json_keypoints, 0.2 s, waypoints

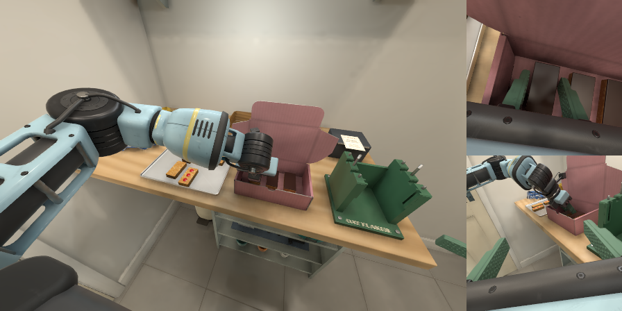R 362 -242 143, 41 91 -7, 91 -41 1, 110. L 613 56 20, 56 0 -83, 2 -100 1, 43. Base. Head 17 39. Camera 226 25 401, 74 22 -63, 29 -96 0
{"right": {"points": [312.7, -351.3, 151.7, 302.6, -215.5, 142.4, 421.2, -268.8, 144.3]}, "left": {"points": [545.5, 55.7, 118.7, 613.8, 24.7, 19.9, 612.7, 87.4, 19.4]}, "base": [0.0, 0.0, 0.000], "head": [0.294, 0.686]}

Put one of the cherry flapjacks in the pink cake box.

{"left": {"points": [540.1, 56.1, 141.7, 608.5, 22.2, 42.9, 607.3, 90.9, 42.4]}}
